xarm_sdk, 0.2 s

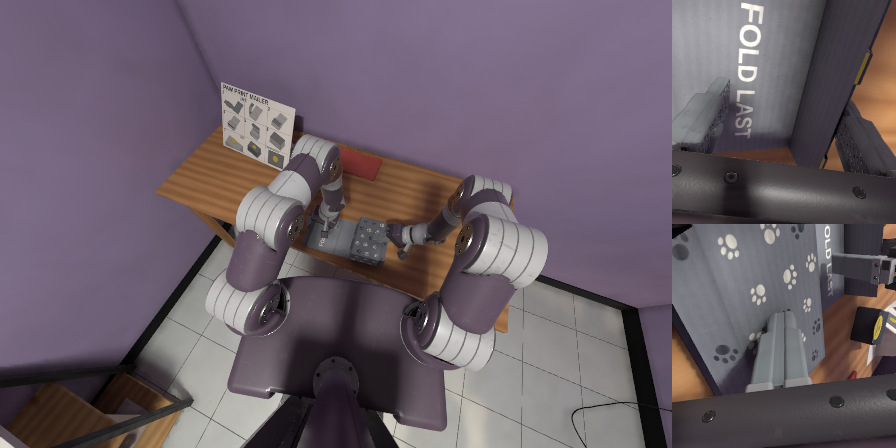R 393 -93 799, 11 76 -64, 9 63 77, 0. L 426 139 768, 3 29 -96, 14 95 29, 87. Base. Camera 5 8 1594, 47 7 -88, 15 -99 0
right.set_servo_cartesian([392.8, -92.8, 798.8, 129.8, 0.3, 172.0])
right.set_gripper_position(0)
left.set_servo_cartesian([425.8, 138.9, 768.2, 163.1, -0.8, 171.8])
left.set_gripper_position(789)
base.move(0.0, 0.0, 0.0)

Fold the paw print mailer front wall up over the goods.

right.set_servo_cartesian([392.2, -89.8, 795.4, 130.1, 0.2, 171.9])
left.set_servo_cartesian([426.6, 138.3, 765.2, 164.0, -0.6, 171.7])
left.set_gripper_position(495)
base.move(0.0, 0.3, 0.0)
